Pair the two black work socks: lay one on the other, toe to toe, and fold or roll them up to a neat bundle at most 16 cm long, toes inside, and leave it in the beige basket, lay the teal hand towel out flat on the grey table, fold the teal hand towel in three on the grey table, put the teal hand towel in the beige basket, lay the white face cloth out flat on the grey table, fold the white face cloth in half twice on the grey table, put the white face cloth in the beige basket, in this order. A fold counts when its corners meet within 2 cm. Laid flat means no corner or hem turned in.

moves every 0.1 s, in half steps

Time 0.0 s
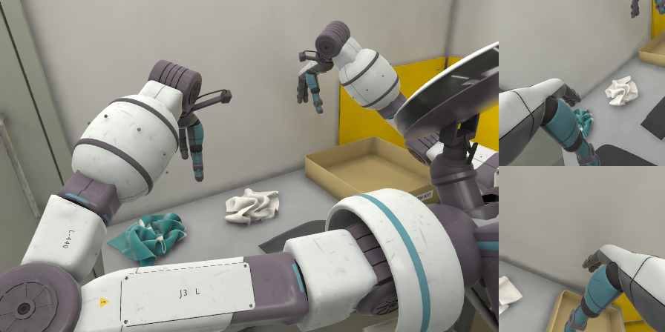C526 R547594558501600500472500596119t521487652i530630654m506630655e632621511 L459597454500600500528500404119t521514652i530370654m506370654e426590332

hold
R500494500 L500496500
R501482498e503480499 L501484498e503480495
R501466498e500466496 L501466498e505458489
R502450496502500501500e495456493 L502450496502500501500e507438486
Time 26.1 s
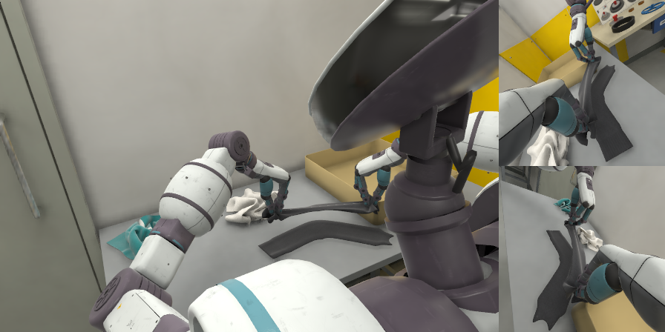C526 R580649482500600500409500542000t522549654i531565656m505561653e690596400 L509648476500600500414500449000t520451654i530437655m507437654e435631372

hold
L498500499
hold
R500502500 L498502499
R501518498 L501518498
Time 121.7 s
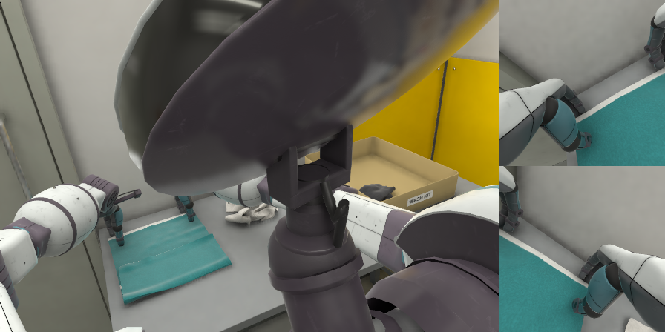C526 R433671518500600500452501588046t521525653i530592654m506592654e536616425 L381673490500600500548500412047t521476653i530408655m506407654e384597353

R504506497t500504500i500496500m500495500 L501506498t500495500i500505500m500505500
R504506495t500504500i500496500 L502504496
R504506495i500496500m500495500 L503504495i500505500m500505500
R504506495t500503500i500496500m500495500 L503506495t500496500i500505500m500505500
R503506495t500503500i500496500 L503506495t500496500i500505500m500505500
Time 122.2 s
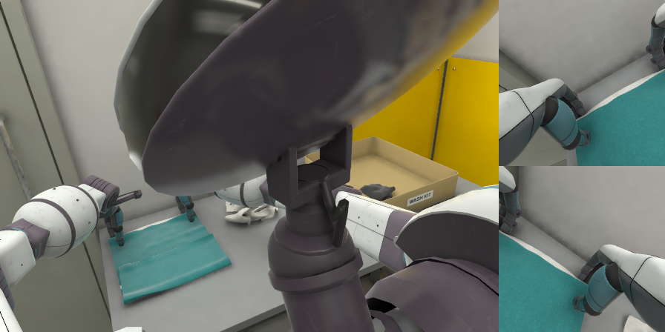C526 R434671516500600500453500588034t522531653i530586654m506584654e538616425 L381673488500600500548500412034t521470653i530416655m506415654e383597352

R503506495i500496500m500495500 L503504495i500505500m500505500
R504506495t500502500i500496500m500495500 L503504495t500497500i500505500m500505500
R504506495t500502500i500496500m500495500 L503506495t500497500i500505500m500505500
R504506495t500502501i500496500m500495500 L503506495t500497500i500505500m500505500
R505506494i500496500m500495500 L503504495t500497500i500505500m500505500
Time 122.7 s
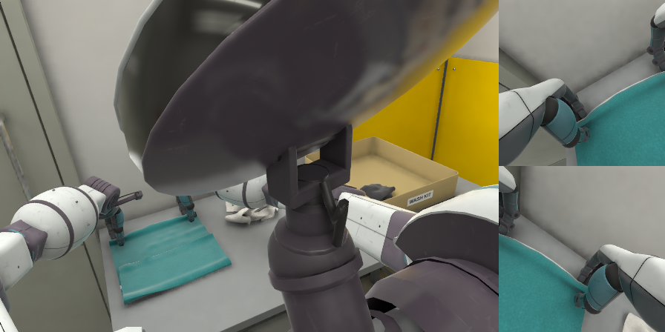C526 R434671515500600500452500588022t521536653i530580654m506577654e540617425 L382673487500600500548500412021t521464653i530423655m506423654e382597351

R505506494t500501501i500496500m500495500 L501504494t501497501i500505500m500505500
R504506495t500502500i500495500m500495500 L501504494i500506500m500505500
R503506495t500502500i500495500m500495500 L503504495t500497501i500506500m500505500
R503506495t500502501i500495500m500495500 L503506495t500496500i500506500m500505500
R504506493t500502501i500495500m500495500 L503506495t500495500i500507499m500505500
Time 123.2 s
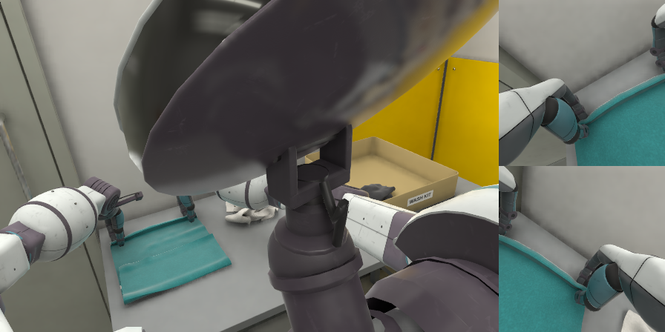C526 R435671514500600500453500588011t522541653i530573655m506571655e542618425 L383673486500600500548500412010t521459653i530428656m506429655e381597350

R505506494t500502501i500495500m500494500 L504506493t500494500i500509499m500506500
R505506494t500504500i500494500m500494499 L504506493t500499500i500503499m500506500
Rt500506500i500493500m500493499 L503506495m500507499
Rt500506500i500492499m500499499 Lt500499499i500502499m500504499
Rt500501500i500491499 Lt501486496i500512496m501505497
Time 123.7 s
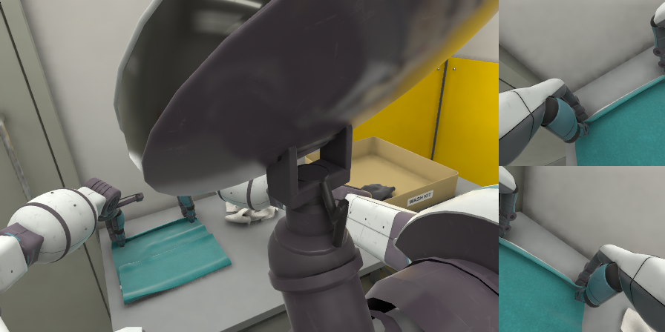C526 R436671513500600500452500588004t521543654i530569656m506567655e544619425 L384673484500600500547500412003t522457653i530432655m505435656e380597348

R502508501t500508497i500491497m500495498 Lt502474491i499520493m501508495
R503502499t502521493i499484494m501490497e507496504 L498498499t504465485i499525489m501511493
R504490497t504533487i498477490m501487495e511492505 L501486498
R504478497t504536485i498476489m501487494e511490505 L502476496
R502468496i497475488e510490503 L502468496
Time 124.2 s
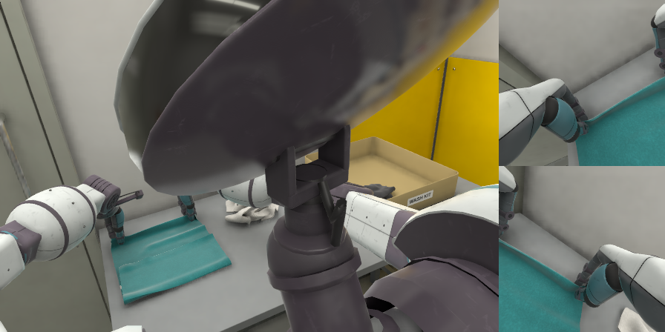C526 R436668512500600500453500588000t523545654i532566656m505562654e545618426 L384670484500600500548500412000t521455653i528434655m505436654e379596348

R502474496t503536485e507490504 L500474496t504466486i500525489
R501486498 L501486498
Rm502490494
Ri496474488 Lt503466485m502510495
hold
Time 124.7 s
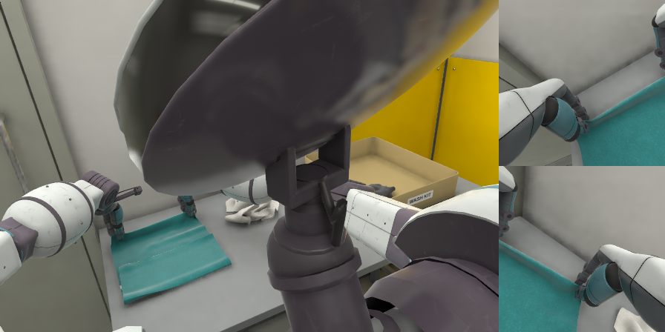C526 R436666512500600500453500588000t523546654i532567656m505561654e546616426 L384668484500600500548500412000t523455653i532434655m506437653e378594347

hold
R507482486505500504500 L507482486504500502500
R514464471508500506500 L514464471509500504500e467482462
R526446455514500507500 L521444452513500509500e453474441
R531434442518500509500m502489495 L529434441517500511500e449470435
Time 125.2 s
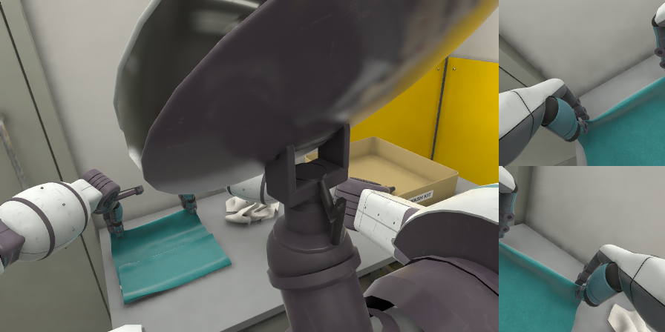C526 R438659507497600506453494588000t523546654i531567656m505561654e555618427 L386662479497600506548506412000t523455653i532434656m506437654e372591341

R536438431517500511500 L533436432517500511500
R539446425515500510500 L536448426518502509500i496525488
R540458422515500510500i497473488e585514490 L539462421516502508500
R541472416516500508500e583516485 L541474416515500510500
R543488412518500509500e581524480 L543488412515500510500t502466485
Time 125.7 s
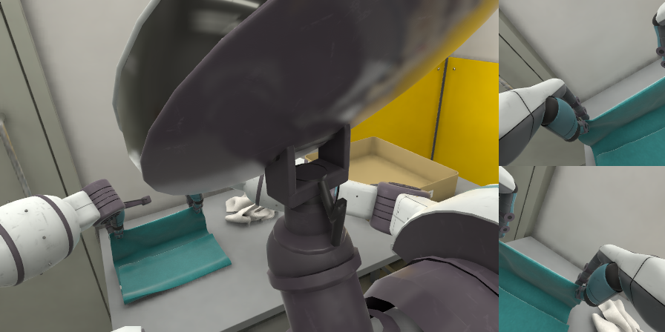C526 R448646489488597522454475585000t523546654i531567656m505561655e577622425 L395648461488597522546525415000t523454653i532434656m506437654e361588323

R546504411515500510500t503536485e577532475 L545506413515500510500
R545522417513500509500e570536472 L540524419513500509500
R538532427513500506500t503536484e560534469 L535534428512500508500
R528540443509500504500i497472487m502488493 L529544441509500504500
R523544453505500503500 L523548453507500504500
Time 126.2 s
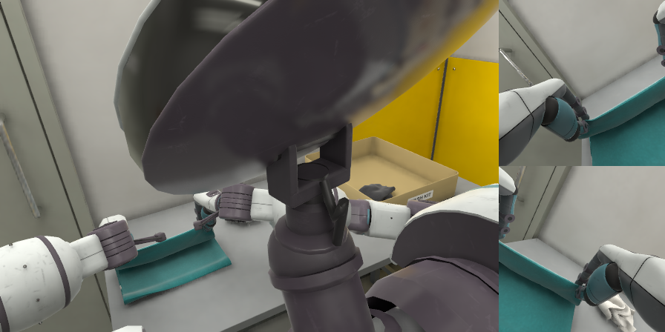C526 R458652469481592535457460581000t523546654i531567656m507562655e593630418 L405654441482592535544539419000t524454653i532434656m506437654e357594309

R518548462504500502500 L518548464
R515546469 L515546469503500504500e501522489
R513542473502500501500 L513544473
R513536478502500501500 L511538477502500501500
R508524484e513508491 L507522486
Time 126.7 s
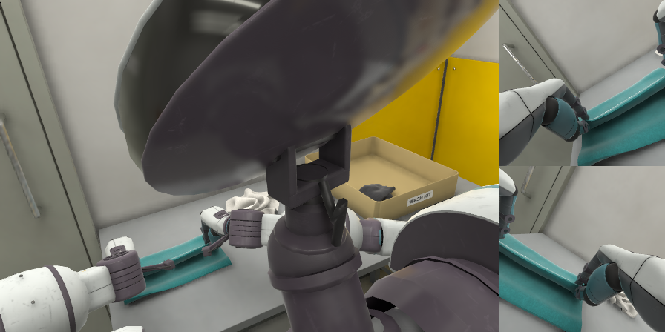C526 R461662461480591537457458580000t524546654i532567656m510563655e599637412 L409664433480591537543542420000t524454653i532434656m506437654e357601306

L503510495
hold
hold
hold
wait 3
Rt500527489i497480492m497493495 Lt501475490i497517492m500504497
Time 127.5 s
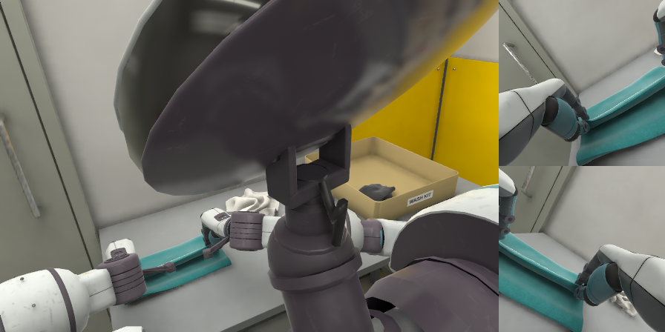C526 R461663461480591537457458580000t524546654i532567656m510563655e600637412 L409665433480591537543542420000t524454653i532434656m506437654e357602305

Rt498503497i498502499m497509499 Lt499498498i498497498m499488500
Rt497483500i498520499m498521500 Lt498517500i498481500m499480500
Rt498477500i499521499m499527501 Lt498523501i498478499m500474501
Rt499475500i499523498m499523499 Lt499524501i498477499m500481500
Rt500489500i500511499m499511499 Lt499511500i499489499m500490500
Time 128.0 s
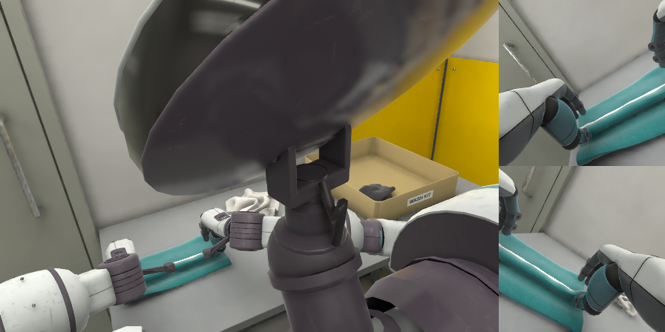C526 R461663461480591537457458580041t521527653i529588655m506588655e600637412 L409665433480591537543542420041t521473653i530412655m506412654e357602305

Rt500498499i500503499 Lt500502500i500497500
Rt500502500m500499500
Li500502500
Li500501500
R500502500495500497500 L500500500495500497500
R500504500487500494500 L500502500486500493500
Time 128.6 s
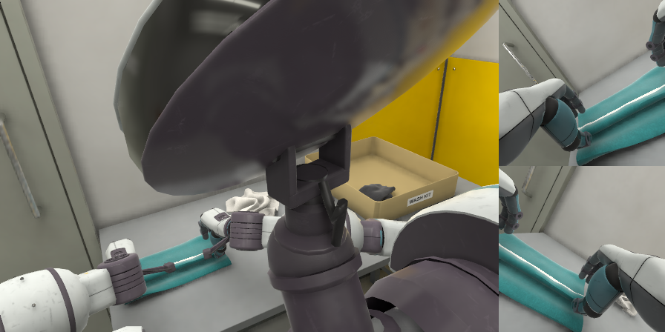C526 R461663461480591536457459580046t521525653i529591654m506591654e599637412 L409665433481591536543541420045t521475653i530409655m506409654e357601305

R499504502478500487500 L499504502477500489500
R498506504470500483500 L501506503470500483500e501470521
R498506504467500481500 L502508501467500481500
R500508500465500481500 L500506500465500481500
R504506493469500482500 L504506493469500482500
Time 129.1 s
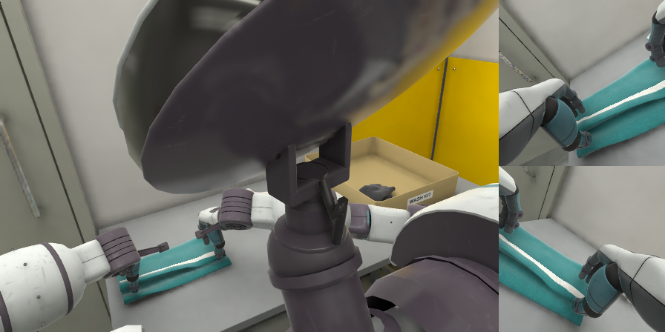C526 R462665460493599512453486587045t521525653i529591654m506591654e593631417 L409667432493599512547514413045t521475653i530409655m506409654e357596310

R507502486476500486500e482480518 L507502486476500486500e500478513
R516502468484500492500e503488508 L517504466485500490500e496486498
R526498451e521496497 L525496450e492492480
R531484442498500499500 L531482442498500499500e490494471
R527468444t500498500i500502500m500502500 L529464445t500501500i500499500m500499500e489486472
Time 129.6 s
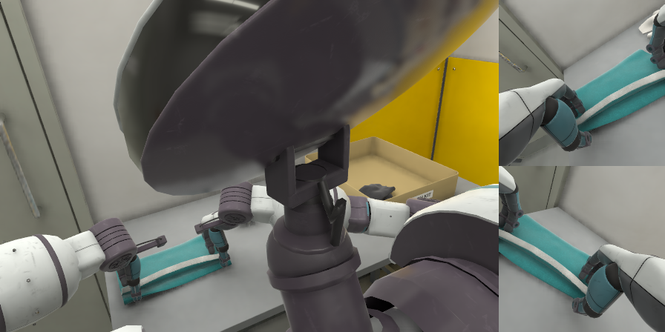C526 R466666452499600500453500588045t521525653i529591654m506591654e594629418 L413667424500600500547500412045t521475653i530409655m506409654e356592308

R507450472507500504500t500495500i500505500m500506500 L516444477506502505500t500505500i500495500m500495500e494482486
R487444505514502507500t500493500i500507500m500507500 L499434515513502509500t500507500i500493500m500493500e496478498
R472454524518502509500 L490444539518502509500i500494500
R470474525518502509500 L489470541518502509500t500504500
R480494514513502506500 L494492526513502506500
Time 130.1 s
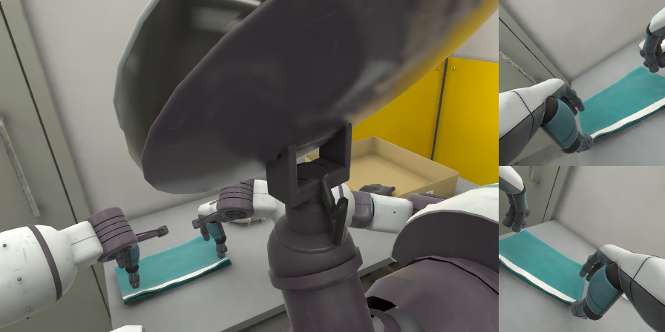C526 R464654451494599511454487588059t521518653i529598654m506598654e593627419 L415654425494599511546513412059t521481653i530402655m506402654e355589307

R490496506
L499498502
hold
hold
R500502500
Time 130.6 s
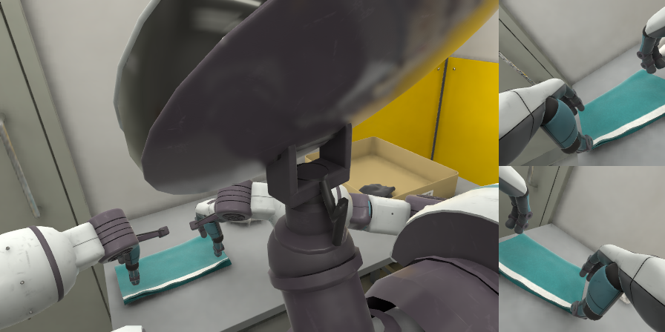C526 R463653452493599514455484588059t521518653i529598654m506598654e593627419 L414653427493599514545516412060t521482653i530402655m506402654e355590307

hold
R500502500
R500502500 L497502501
hold
hold
hold
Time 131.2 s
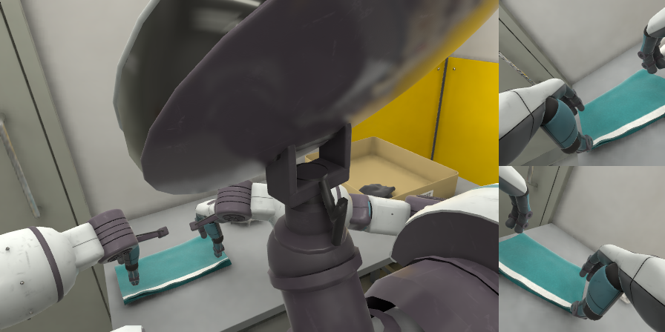C526 R463654452493599514455484588059t521518653i529598654m506598654e593628419 L414654427493599514545516412060t521482653i530402655m506402654e355590307

R500516500 L500516500
R500532500 L500536500
R501550498 L500558500e505522504
R500554500 L502564501e505524504
R502556501 L502560501e505524504
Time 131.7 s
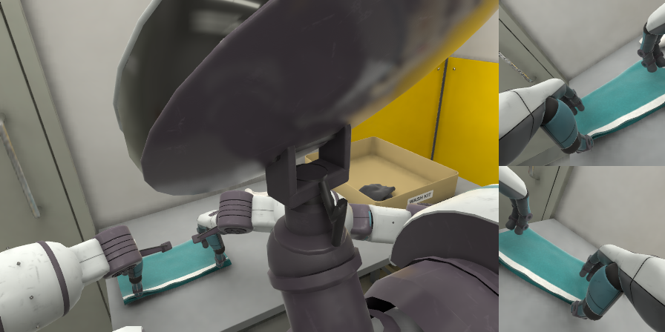C526 R463664452493599514455484588059t521518653i529598654m506598654e594631417 L414665427493599514545515412060t521482653i530402655m506402654e356594308

R500548500 L500550500
R501534498 L500536500
R499524497 L501526498
R500514500 L500512500
hold
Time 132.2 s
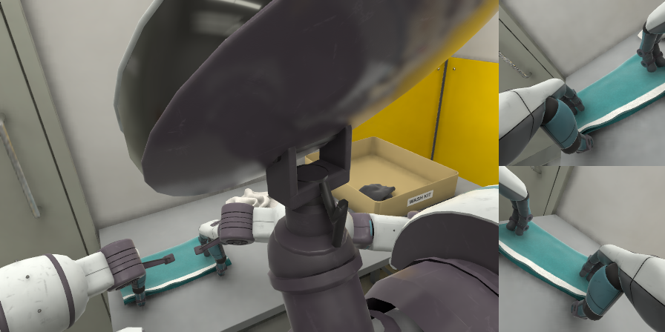C526 R463670451493599514455484588059t521518653i529598654m506598654e594635415 L414672427493599514545516412060t521482653i530402655m506402654e357598308

hold
R498506504t500505500i500497500m500497500 L498504504t500496500i500503500m500503500
R497506505t500506500i500495500m500496500 L496504505t500494500i500505500m500505500
R498506508500502500500m500496500e498494504 L495504506497500501500i500505500
R498506508498502499500i500496500m500496500 L495504506t500495500i500505500m500504500
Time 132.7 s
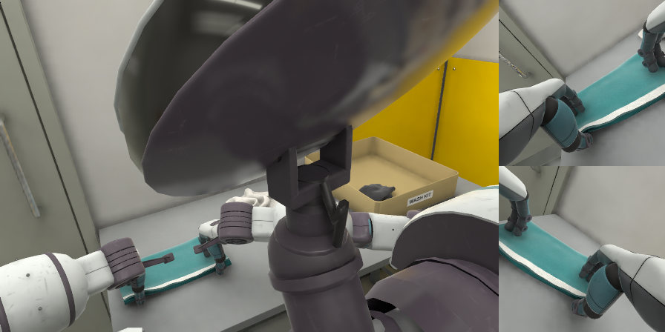C526 R462670452493599513455485588051t521522653i529594654m506594654e594635415 L414672428493599513545515412050t521477653i530406655m506406654e357598308

R498506508t500504500i500496500m500496500 L496504507t500496500i500505500m500504500
R496506507i500496500m500496500 L497504505t500496500i500505500m500504500
R496506507t500504500i500496500m500496500 L496504507i500505500m500504500
R496506507500500500500i500496500m500496500 L496504507498500499500t500496500i500505500m500504500
R498506508t500504500i500496500m500496500 L496504507t500496500i500505500m500504501
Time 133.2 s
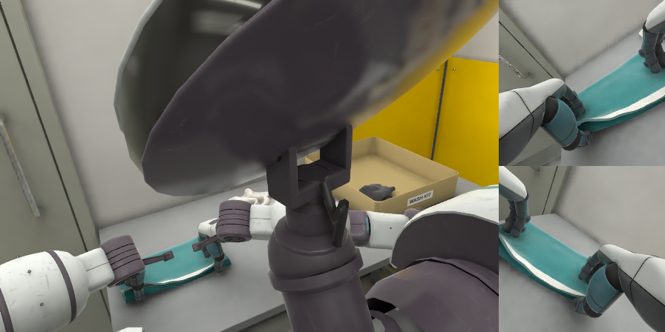C526 R462670453493599512455486588042t521526653i529588654m506588654e593634416 L413672429493599512545514412040t521473653i530413655m506412654e357598310

R498506508498500499500i500496500m500496500 L496504507t500496500i500506500m500504501
R496506507t500504500i500496500m500496500 L497504505t500496500i500506500m500504500
R496506507t500504500i500496500 L497504505498500499500t500495500i500506500m500505500
R496506507t500504500i500497500m500496501 L496504507t500495500i500507500m500505500
R496506507498500499500t500504500i500497500 L496504507t500495499i500507499m500505500
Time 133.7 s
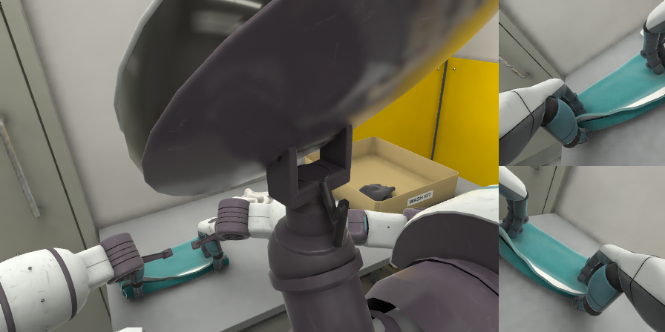C526 R461670455494599512455487588033t521529653i529583654m506583654e592634416 L412672430493599512545513412029t522468654i530419655m506418654e358598310

R496508507t500504500i500497501m500496501 L497506505499500497500t500495500i500507499m500505500
R496508507t500505500i500497500m500496500 L497506505t499495500i500507499m500505500
R496508507498500499500i500496500m500496500 L497506505m500505500
R496508507t500505500i500496500m500496500 L497506505496500498500t499495500i500506500m500505500
R496508507t500504500m500496501 L496508507t500494500i500506500m500505500
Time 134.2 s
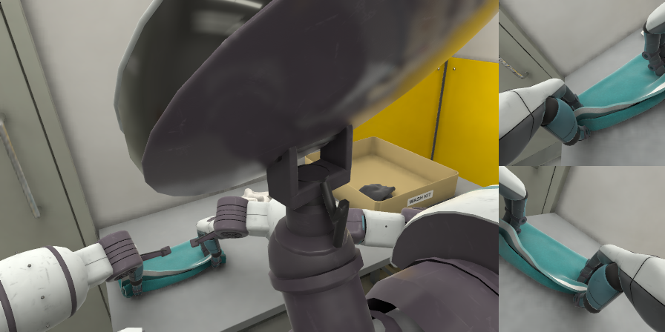C526 R460671456494599511455487588020t522536653i529576654m506576654e591634417 L411672432495599511545512412017t521463654i530427655m506425654e358598311

R497508505496500498500t500505500i500497501m500497501 L496508507t500493500i500506500m500505500
R497510505t500505500i500496501m500496501 L497508505t500497499i500507499m500505500
R496510507t500506500i500496500m500496500 L496510507i500508499m500505500
R496512507t499507500i500494500m500495500 L496510507496500498500i500503499m500506500e501494507
R496512507t499503499i500494500m500495500 L496510507m500506500
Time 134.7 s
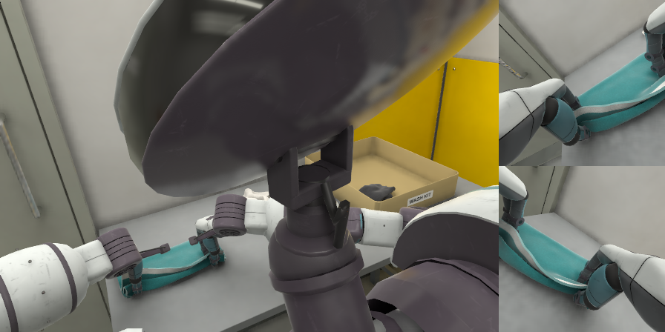C526 R460670458494599510455488589013t522537655i529571655m506571654e590633417 L411672433495599510545511412013t521465654i530432655m505431655e358597312

Rm500500501 Lt500489498i500506498m500502499
Rt500506498m500501500 Lt502477494i499514495m501505497
R499504502t501521495i500492496m500497498 L499502502t503465488i499522491m501508495
R501494503t503533490i500484493m501493497 L499492502t504462485i499523490m501510495
R501486503t504541484i499478489m501489495 L497484501
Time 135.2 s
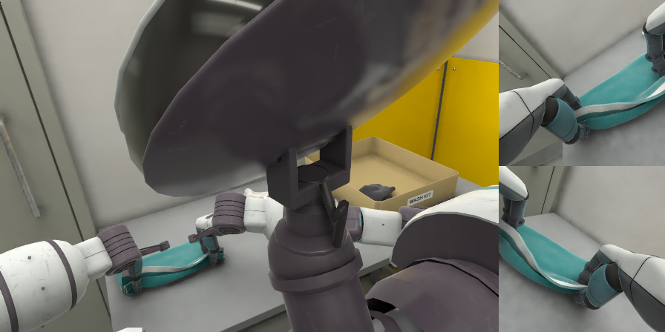C526 R459669458495599510455489589007t522541654i530567654m506569653e589633418 L411671434495599509545510411004t522459653i530436654m506434653e358596313

R499482502498500499500 L497480501
R500486500 L498484499t504465486i499522490m500510496
Rt505536485i504479491 Lt504464486i500523490
R502498501
Lt503463485i498524489m501510495
hold
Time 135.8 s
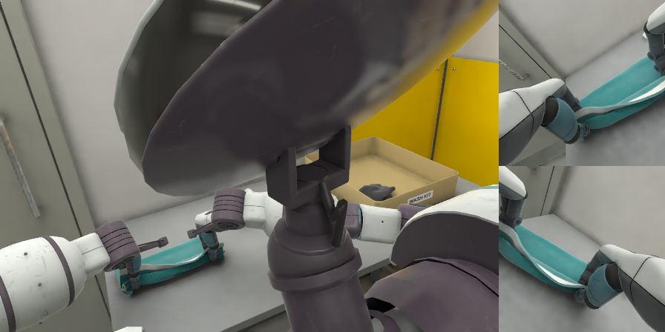C526 R459667458495599509455489589005t521542654i526567654m506568653e589632418 L411668434495599509546510412003t522460654i529437655m505435654e358595312

Lt504462485i499524489m502511495
hold
R500498500 Li499524489
Li498525489
Lt503461484
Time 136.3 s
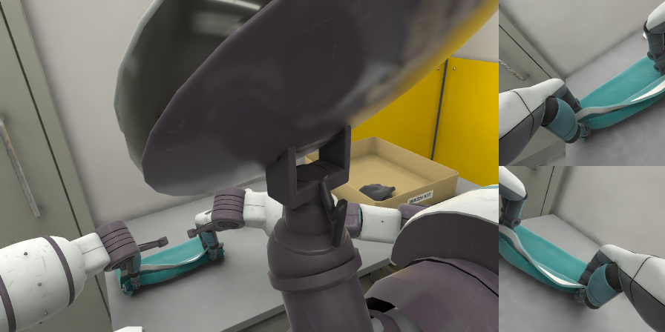C526 R459667458495599509455489589005t521542654i526567654m506568653e589632418 L411668434495599509546510412003t522460654i530437655m506435654e358595312

hold
Lm500511495
hold
R498490504 L498488504t503459484
R495470511e492480512 L497466512m502511495e499478506
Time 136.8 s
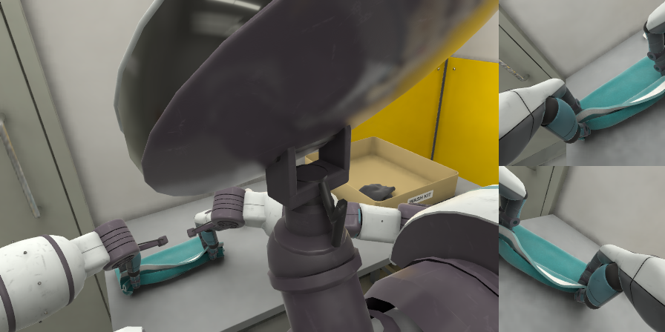C526 R459666458495599509455489589005t521542654i526567654m506568653e589632418 L410668434495599509546510412003t523461654i531439655m505437654e358595312

R490446520e487468518 L492440521e498466508
R489432528 L488426525e499462511
R487426531 L485420531m501511494e500464513
R484422537 L482418536502502501500e503462517
R479422543502500501500m500491496 L481416544e503462517
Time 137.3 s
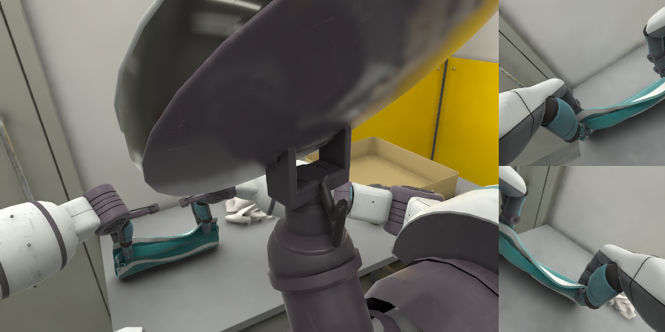C526 R456650465495599509455489589005t521542654i526567654m506568653e584623423 L407650441495599510545511411003t523461655i531438655m507436654e358586315

R476420549504500502500 L477418547502500501500e506462521
R476420549504500500500 L477420547504500502500e508466524
R476416549505500503500i502478490 L477416547505500503500e510466525
R482410542507500504500t505536485 L480408541507500504500e508464520
R486398533509500504500 L487398531509500504500t503459483e506462514
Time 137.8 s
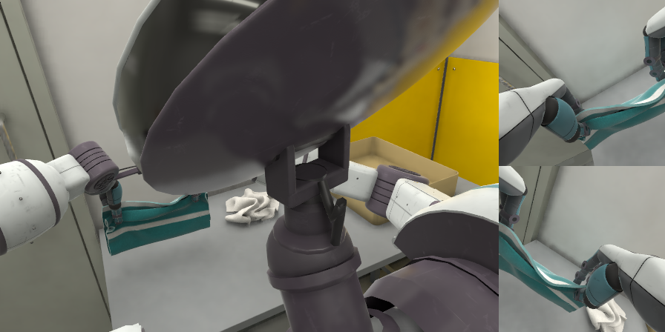C526 R450626478493599513455485588003t525542654i538564653m506568653e576613429 L401626454493599513545515412003t523461655i531438655m507436654e359577321

R490402520509500504500t501537485i492482492 L492400521509500504500e505464509
R494416513509500504500i490484493 L495416511509500504500e503468504
R498444508507500504500 L495446506507500504500
R500474504i495479490m501490496 L496474503
Ri498477490
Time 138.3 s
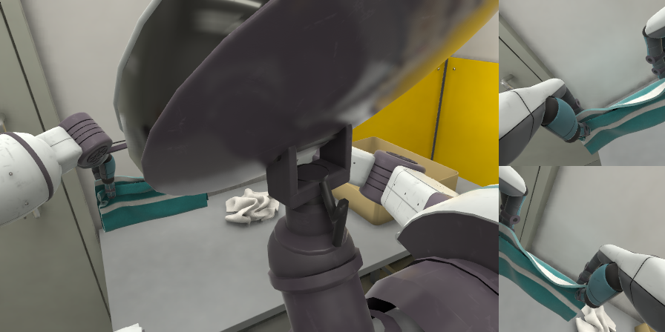C526 R449611480490598519456479587003t520544654i527567655m505568653e573605431 L400611456491598519544521413003t523460655i531438655m507436655e360570321

Rt505536485
Ri503477490
Rm501490496
hold
Ri500477489
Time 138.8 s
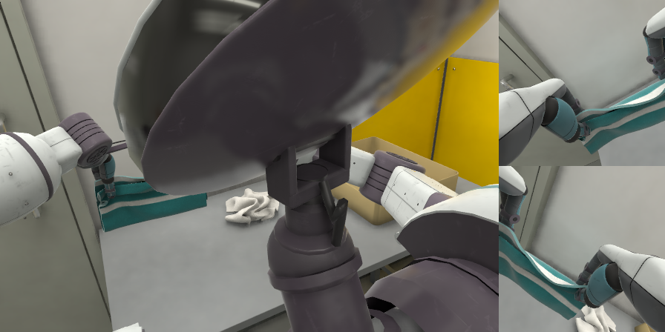C526 R449611481490598519456479587003t521543654i530566655m506567654e573605431 L400611456491598519544521413003t523460655i531438655m507436655e360570321

Rt505538484m501489495
hold
R500500500
hold
L500500500
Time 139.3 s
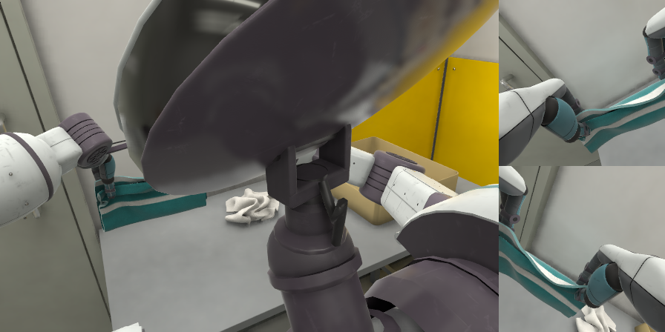C526 R449611481490598519456479587003t521543654i529566655m506567654e573605431 L400611456491598519544521413003t523460655i531438655m507436655e360570321

hold
hold
hold
hold
hold
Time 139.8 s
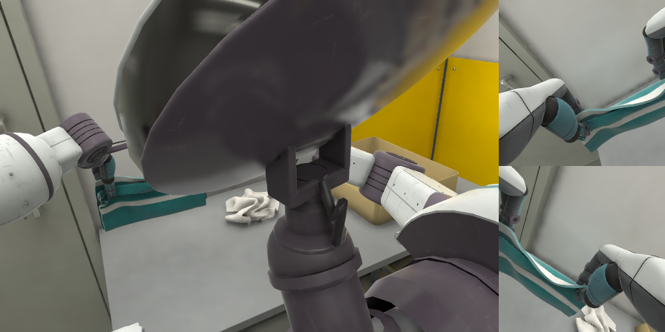C526 R449611481490598519456479587003t521543654i529566655m506567654e573605431 L400611456491598519544521413003t523460655i531438655m507436655e360570321

hold
hold
hold
hold
B500497500
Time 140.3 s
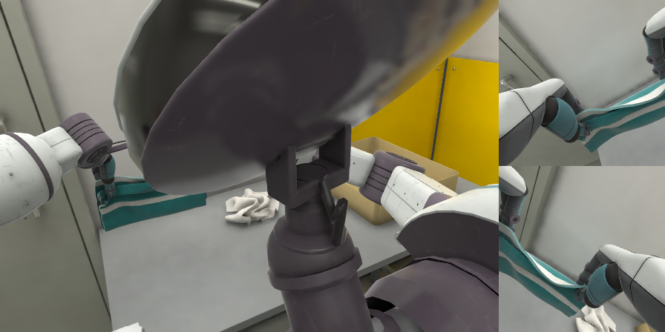C526 R449611481490598519456479587003t521543654i529566655m506567654e573605431 L400611456491598519544521413003t523460655i531438655m507436655e360570321

B500494500
B501490500
B501487500
B502483500
B502480500
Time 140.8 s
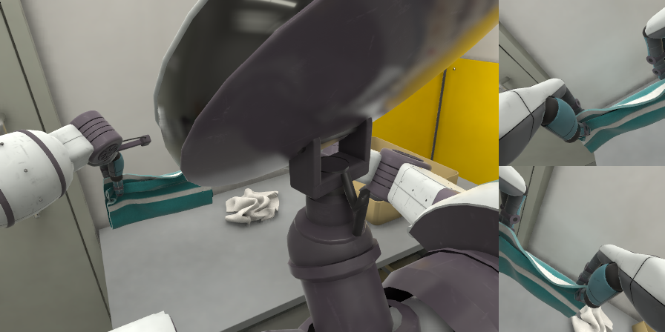C526 R454611484490598519456479587003t521543654i529566655m506567654e578605434 L405611459491598519544521413003t523460655i531438655m507436655e364570324

B502477500
B502474500
B502471501
B502469501
B502467500
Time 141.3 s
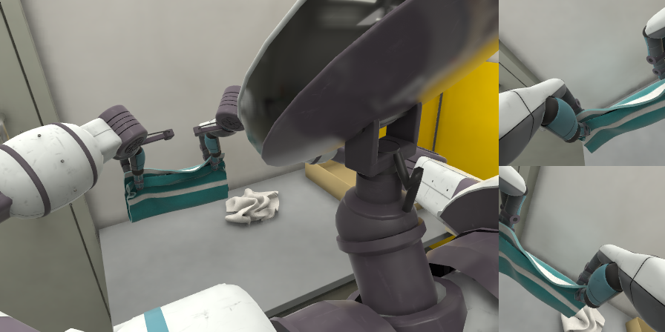C526 R466611490490598519455479587003t521543654i529566655m506567654e589605440 L418611466491598519545521413003t523460655i531438655m507436655e376570330

B503465500
B503462500
B503461501
B503459500
B504459500
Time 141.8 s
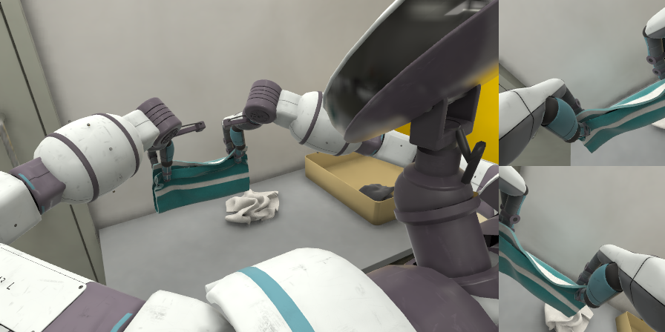C526 R483611500490598519455479587003t521543654i529566655m506567654e606605450 L435611476491598519545521413003t523460655i531438655m507436654e393570339

B504458500
B503458500
B503458500
B503458501
B503459501
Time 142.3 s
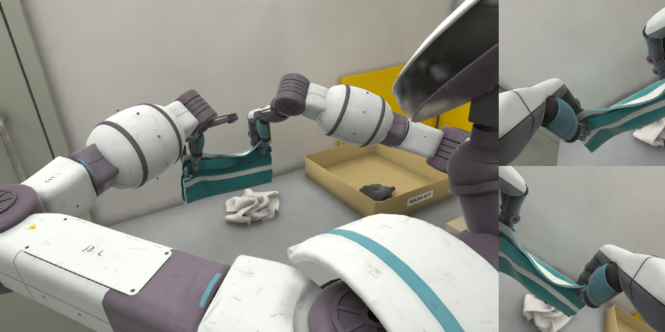C526 R502611510490598519455479587003t521543654i529566655m506567654e624605460 L453611486491598519545521413003t523460655i531438655m507436654e411570350

B503460500
B503461500
B503463500
B503464501
B503467500
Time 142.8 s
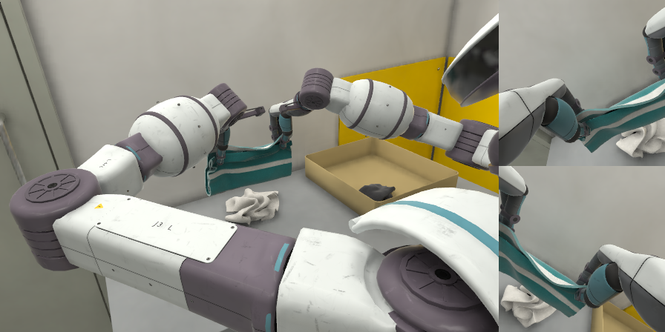C526 R518611520490598519455479587003t521543654i529566655m506567654e641605470 L470611495491598519545521413003t523460655i531438655m507436654e428570359

B503469500
B502472500
B502474500
B502477500
B502480500
